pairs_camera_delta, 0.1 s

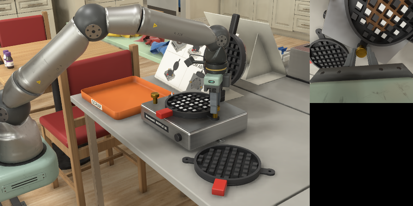R 191 14 1203, 5 92 40, 37 -38 85, 28. Camera 607, -4 -92 -40

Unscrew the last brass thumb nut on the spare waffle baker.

grip=+11
